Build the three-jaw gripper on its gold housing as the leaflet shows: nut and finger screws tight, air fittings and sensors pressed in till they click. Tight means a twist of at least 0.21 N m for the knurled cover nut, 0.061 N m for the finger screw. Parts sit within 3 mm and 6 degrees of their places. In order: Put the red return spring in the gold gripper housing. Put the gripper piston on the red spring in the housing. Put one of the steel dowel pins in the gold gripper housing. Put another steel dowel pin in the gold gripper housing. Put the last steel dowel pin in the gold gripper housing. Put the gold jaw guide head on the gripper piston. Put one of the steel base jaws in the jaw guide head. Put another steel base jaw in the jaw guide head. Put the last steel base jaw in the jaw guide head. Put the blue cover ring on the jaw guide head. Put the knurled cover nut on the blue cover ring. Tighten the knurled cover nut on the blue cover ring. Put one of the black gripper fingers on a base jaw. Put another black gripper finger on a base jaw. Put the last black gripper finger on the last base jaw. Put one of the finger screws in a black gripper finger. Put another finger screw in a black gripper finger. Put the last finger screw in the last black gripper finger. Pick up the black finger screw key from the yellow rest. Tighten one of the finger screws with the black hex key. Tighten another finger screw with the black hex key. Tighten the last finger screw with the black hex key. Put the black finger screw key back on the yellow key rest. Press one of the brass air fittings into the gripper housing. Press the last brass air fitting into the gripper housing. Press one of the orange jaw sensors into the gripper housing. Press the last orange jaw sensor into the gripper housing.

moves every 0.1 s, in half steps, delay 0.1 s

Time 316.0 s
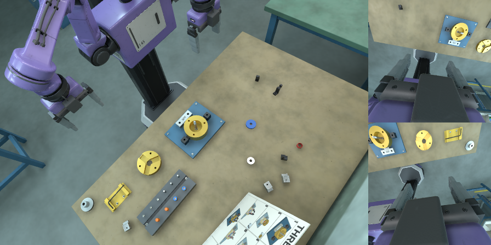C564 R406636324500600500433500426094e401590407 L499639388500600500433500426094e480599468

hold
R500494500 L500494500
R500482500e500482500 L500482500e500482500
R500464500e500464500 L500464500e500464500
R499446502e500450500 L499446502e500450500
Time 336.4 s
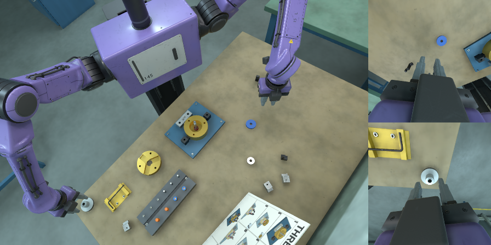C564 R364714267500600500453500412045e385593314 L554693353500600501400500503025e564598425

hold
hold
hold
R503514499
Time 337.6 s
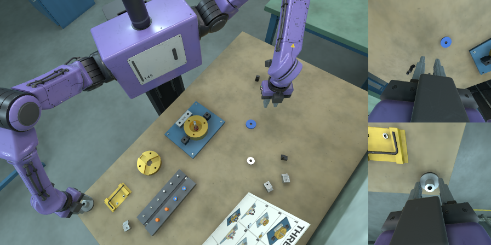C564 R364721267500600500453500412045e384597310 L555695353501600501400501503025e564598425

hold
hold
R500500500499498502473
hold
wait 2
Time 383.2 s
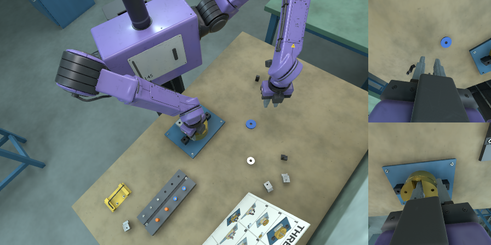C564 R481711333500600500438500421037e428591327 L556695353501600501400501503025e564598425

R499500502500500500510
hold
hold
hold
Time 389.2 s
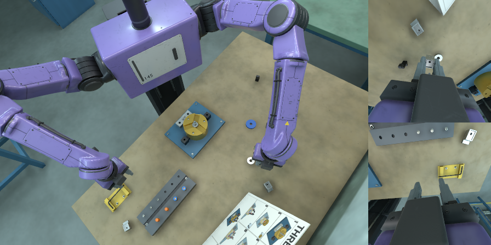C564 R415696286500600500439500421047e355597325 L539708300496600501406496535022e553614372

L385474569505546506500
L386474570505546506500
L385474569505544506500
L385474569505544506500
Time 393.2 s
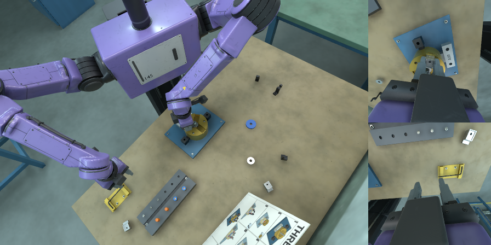C564 R415696286500600500439500421047e355597325 L473707341500600500471500596022e530597368

hold
L499504502
hold
hold
L499500502500500500518
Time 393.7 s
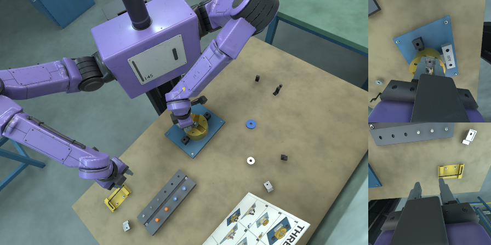C564 R415696286500600500439500421047e355597325 L473708341500600500471500596022e529597368

hold
L500500500
hold
hold
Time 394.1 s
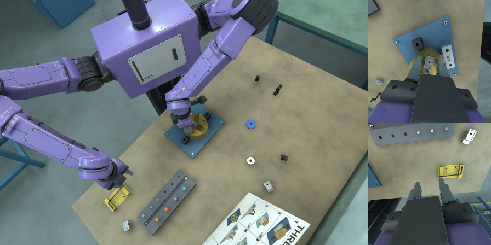C564 R415696286500600500439500421047e355597325 L472708341500600500471500596040e529597368

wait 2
R499504484500504500495 L500484500e511498505
R495508465500510500500 L502464501e517490517
R491516436500518500500 L515438503e534478536
R491522411500526500500 L535426505e549472556
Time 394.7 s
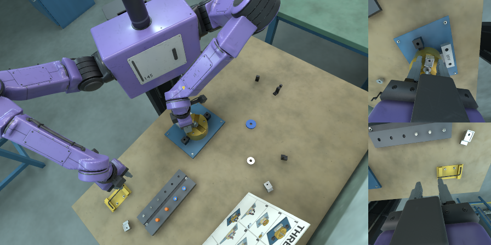C564 R414697283500600500436500423042e357598322 L473704341500600500471500596040e532595371

R487526392500532500500 L571438510e572480569
R485530380500534500500 L602460514e588494577
R486532376498536499500 L624480518e596508586
R488536380498534499500 L632488520e593516594
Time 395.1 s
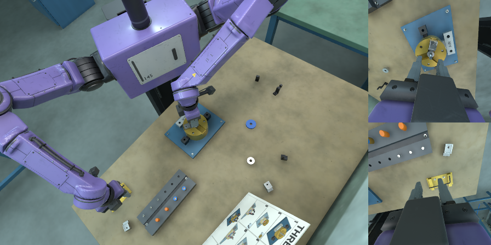C564 R412702263500600501423501437042e364603313 L486694343500600499471500596040e547593384

R489550403498528499500 L632490520e587524599
R491562433497520501500 L631490522e579530603
R493564464 L631490522e571538605
R497552483 L632492520e561544605
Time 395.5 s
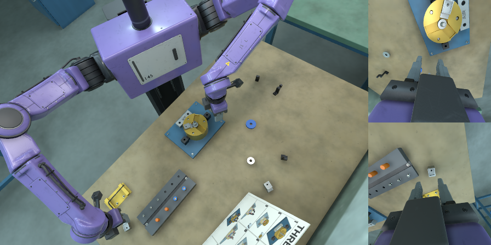C564 R410711247500600501413501450042e371612305 L509692346499600499471500596040e562599403

R501530496 L632492520e552550604
L632492520e543554600
R500502500 L632490520e535558594
L629494521e527562584
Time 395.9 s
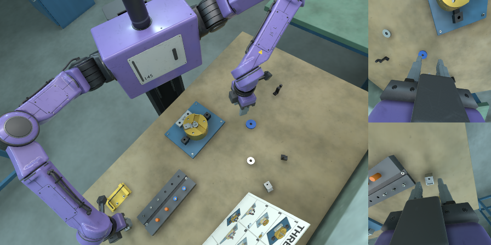C564 R410717246500600500413500451042e372614304 L529690349499600499471500596040e569606418

L618506519e519560567
L601522516e514556546
L568534511
L537538506
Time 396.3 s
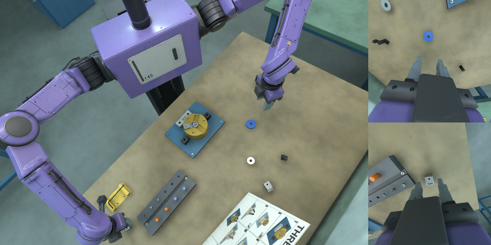C564 R410717246500600500413500451042e372614304 L552692352499600499471500596040e574619432

L513528502
hold
hold
hold
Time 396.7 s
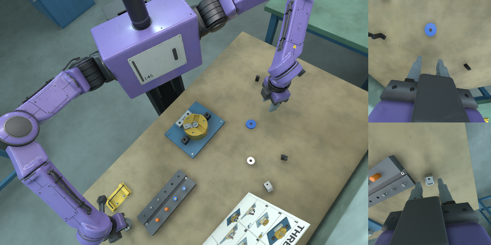C564 R410717246500600500413500451042e372614304 L555696353500600500471500596040e574620432

R501512498
R501522498
R501530498
R501528498
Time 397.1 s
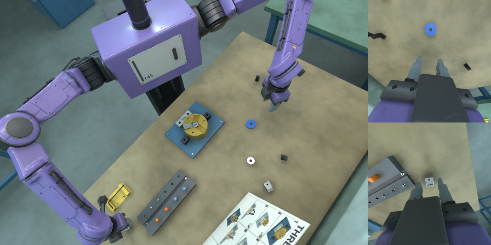C564 R410719246500600500413500451042e373615303 L555696353500600500471500596040e574620432

R500520500 L500500500
hold
hold
hold
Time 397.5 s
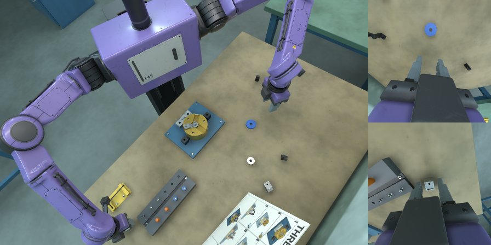C564 R410722246500600500413500451042e374617302 L555696353500600500471500596040e574620432

hold
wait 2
R500500500500500500471
hold
hold
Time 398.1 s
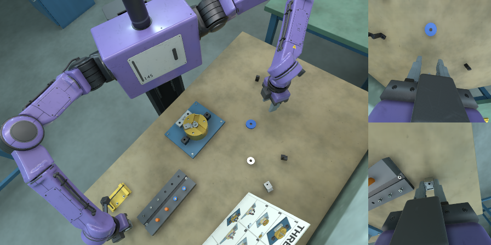C564 R410722246500600500413500451022e374617302 L555696353500600500471500596040e574620432

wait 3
R500492500
R502480501
R509462511501500498500
R522450525501498498500
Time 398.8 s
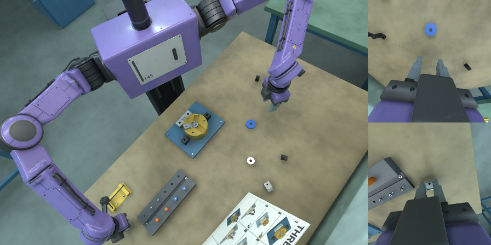C564 R411720246500600500413500451022e373615303 L555696353500600500471500596040e574620432

R539446546501496498500
R557450566502494497500e497456522
R571460583502492497500e502458521
R581468595503492495500
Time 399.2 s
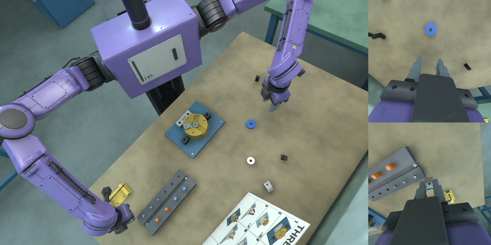C564 R420711257502600501415502448022e373607307 L555696353500600500471500596040e574620432

R584474600505490496500
R585476602505490496500
R585478602505490496500e530466513
R585478602505490493500
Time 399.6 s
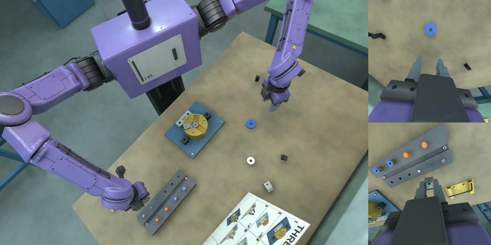C564 R435706274504600503418505443022e378599310 L555696353500600500471500596040e574620432

R585478602505490493500
R586476601505490493500
R585476602503490495500e549474514
R588476602503492495500
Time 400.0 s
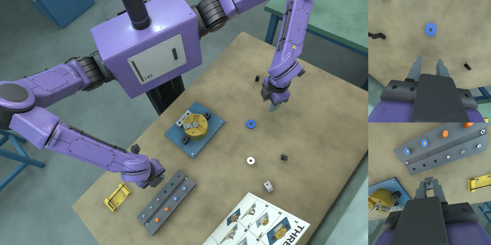C564 R448703290507600505421508439022e383595312 L555696353500600500471500596040e574620432

R585478602505492496500
R585478602506490495500
R585478602506490495500e559484514
R588476602505490493500e560488515
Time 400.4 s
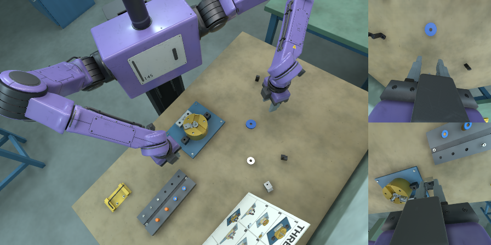C564 R463699308509599508425512435022e394590315 L555696353500600500471500596040e574620432

R586478601505490493500
R586480601505490493500
R579492593505492496500
R570506582505492496500
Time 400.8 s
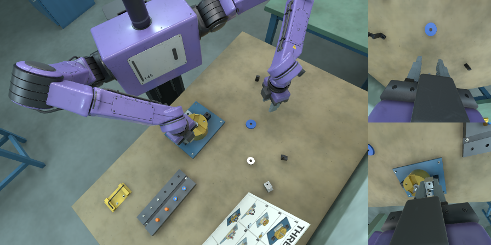C564 R479695328511599511430515431022e409588320 L555696353500600500471500596040e574620432

R552526562
R535538541502496497500
R520538521
R509530508e520518492
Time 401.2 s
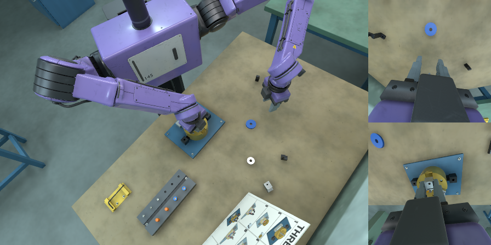C564 R487701337512599512432517429022e419590322 L555696353500600500471500596040e574620432

R502516501e506512492
Re501506496
hold
hold
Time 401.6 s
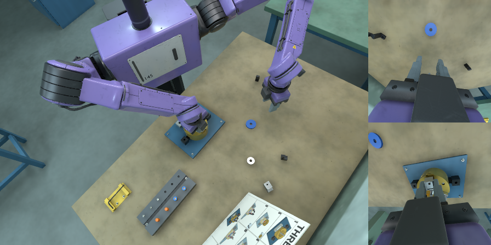C564 R487703337512598513432517429022e420591321 L555696353500600500471500596040e574620432

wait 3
R499502502
R498506503500498500500
R498510503
R499510502500498500500
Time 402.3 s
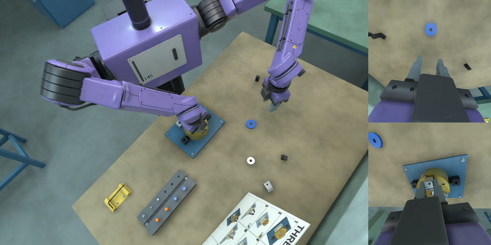C564 R487704337512598513432517428022e420592321 L555696353500600500471500596040e574620432

R497508501
R497504498
R497502498499500502500
R498502499493500507500
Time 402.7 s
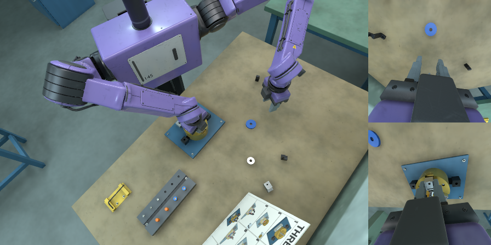C564 R487705337512598513433517428022e421592321 L555696353500600500471500596040e574620432

R500502500485500514500
R502504501480500518500
R501504503480500518500
R499502504
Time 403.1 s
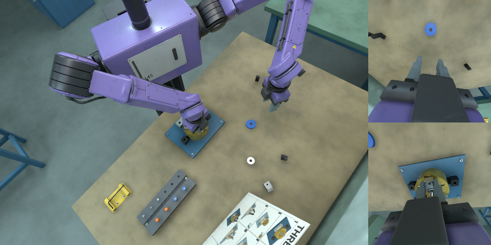C564 R487706337505600506432508427022e426590326 L555696353500600500471500596040e574620432

hold
R499502502
R499506502
R501506498
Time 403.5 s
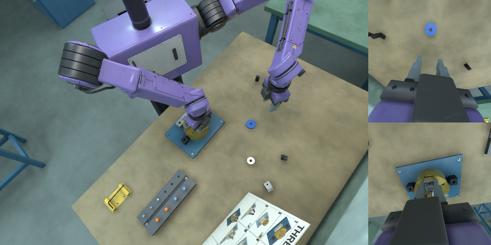C564 R487706338501600500432501427022e430590330 L555696353500600500471500596040e574620432

R503506499
R504506498
R501506498
R500504500
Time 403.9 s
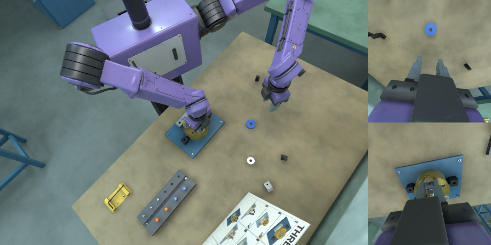C564 R487708337500600500432500427022e431591330 L555696353500600500471500596040e574620432

hold
hold
R500502500500500500518
hold
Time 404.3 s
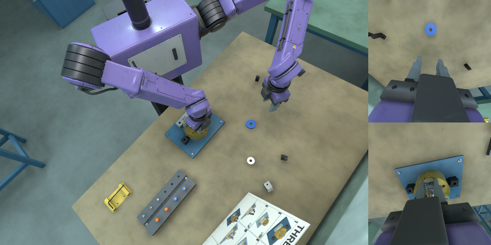C564 R487708337500600500432500427022e431591330 L555696353500600500471500596040e574620432

hold
hold
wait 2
R500484500 L499502484500508500500
R498466499 L497504466500520500500
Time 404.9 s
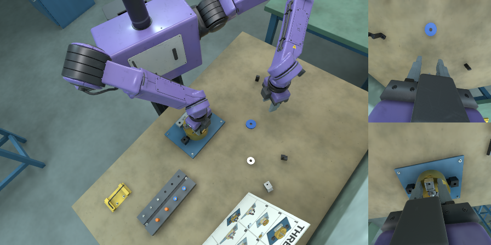C564 R487708337500600500432500427040e431590330 L555696352500600500472500596040e574620431

R490440493500498500500 L493508437500534500500
R475428483e438470491 L490510413500548500500
R450438463e420470482 L486514393500558500500
R424460445502498501500e409478474 L485516380500566500500
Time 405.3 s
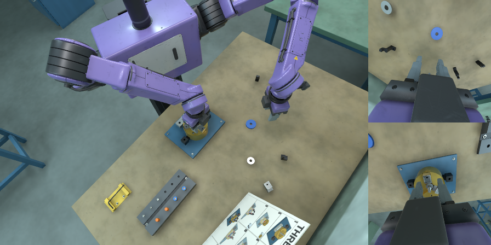C564 R483696335501600500432501426040e421585329 L554698339500600501498499600040e572614415

R406478432501496503500e403484472 L484518375497570501500
R399486428e399492474 L484518372497570501500
R396490428499496502500e397496477 L483516374497570501500
R396492428500496500500e395502483 L484516375497570501500
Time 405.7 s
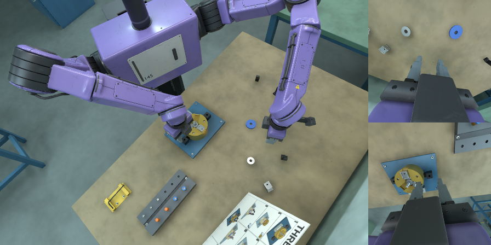C564 R469693324500600500434500425040e408583325 L552701319500600501535499594040e569615398

R396492428500496500500e394506488 L484516375497570501500
R397492427499496502500e394512492 L485518373497570501500
R397492427499496502500 L487518374497570501500
R398494430 L487524382497566501500
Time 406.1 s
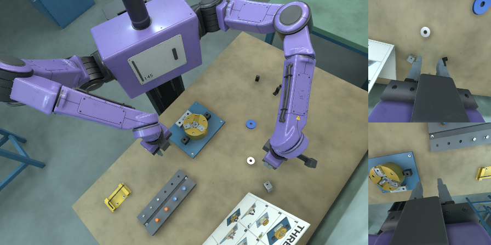C564 R448691309501600500436501423040e383585322 L549704294500600501575500566040e558625373

R398492430499496502500 L489542407497552501500
R396492428e403530513 L491558436497536498500
R397490427499496502500e407536516 L497560466497520498500
R401494429501496503500e415538517 L500548486
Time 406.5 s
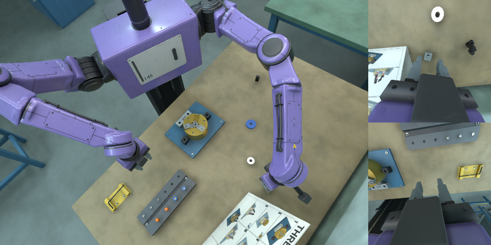C564 R430690297501600500438501422040e364590325 L547713281500600501589500545040e547637361

R411508436e436536512 L502528497
R424524448499498504500e454534503
R451534466498498503500e477524494 L503502499
R474536482
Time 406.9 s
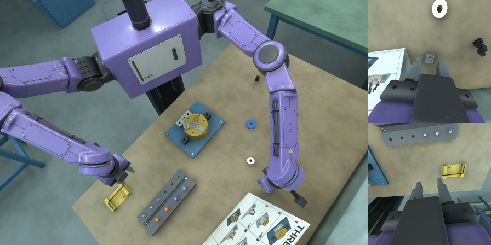C564 R417693287501600501439501421040e354597326 L547716280500600500590500544040e547639361

R490526493
hold
hold
hold
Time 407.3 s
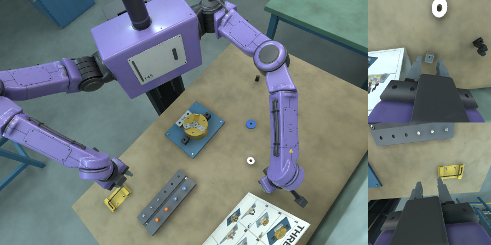C564 R415696286500600500439500421040e355597325 L547716280500600500590500544040e547639361

hold
L500512500
L501524498
L501534498
L500532500
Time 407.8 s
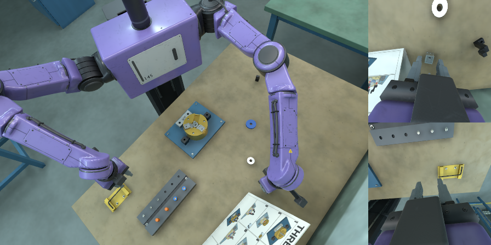C564 R415696286500600500439500421040e355597325 L547719280500600500590500544040e546641360

L500520500
hold
hold
hold
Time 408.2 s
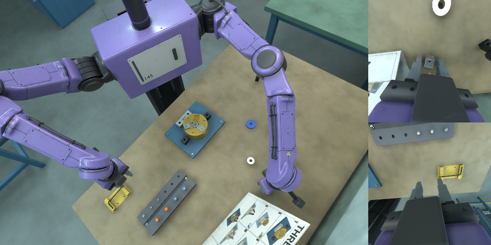C564 R415696286500600500439500421040e355597325 L547722280500600500590500544040e546642360

hold
hold
hold
L500500500500500500473
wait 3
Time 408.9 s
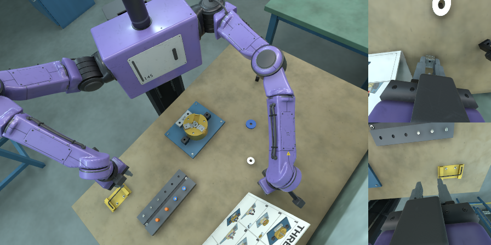C564 R415696286500600500439500421040e355597325 L547722280500600500590500544022e546642360

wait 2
L499492502
L498480503500502500500
L492462512499504502500
L480448525499508502500e536464525
L461442546499512504500e549452541
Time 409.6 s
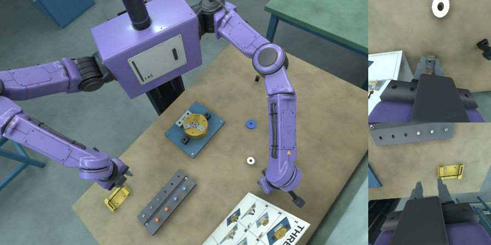C564 R415696286500600500439500421040e355597325 L547720280500600500590500543022e547640361

L443444565499518504500
L426454583498522506500
L418464594500524507500
L412470600500526507500
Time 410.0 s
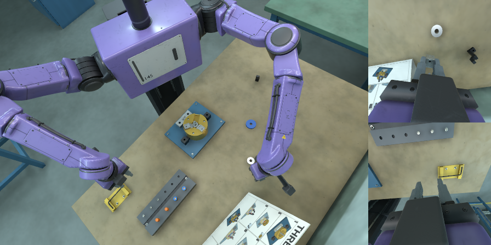C564 R415696286500600500439500421040e355597325 L536709292497600498595503532022e558628372

L411470601502528508500e534468553
L411470601502528508500e527474545
L412470600502528508500e524478543
L412472600502528508500e518478537
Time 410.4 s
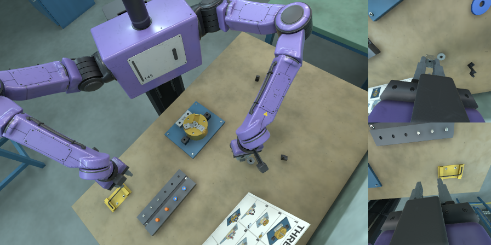C564 R415696286500600500439500421040e355597325 L520704310493600498598507516022e564622381

L411472601502528508500e513482531
L411470601502526508500e507482525
L411470601502526508500e504478522
L411472601502526508500e500480514
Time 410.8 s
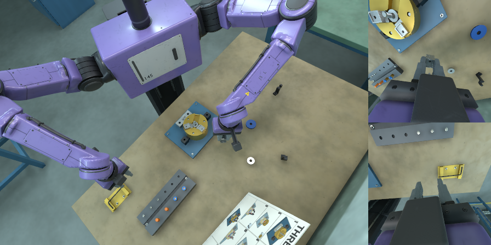C564 R415696286500600500439500421040e355597325 L504699328488599500599512499022e566618387

L412476600503528507500e497482505
L420488591503526507500
L431506579501522506500
L450528558501516506500
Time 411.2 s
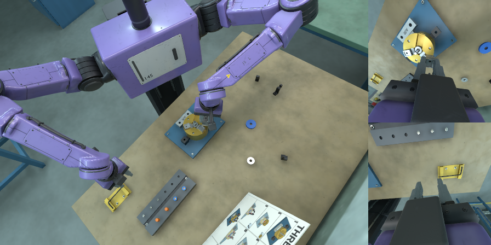C564 R415696286500600500439500421040e355597325 L489696345485599502597515483022e565616387

L467542538502510504500
L483540517
L493530507
L499516502
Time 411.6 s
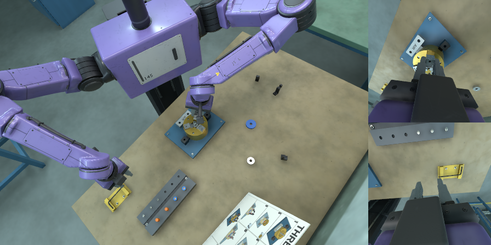C564 R415696286500600500439500421040e355597325 L483702351483598504596517478022e563618383

hold
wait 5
L500500500
L498502499
L498506499497500501500
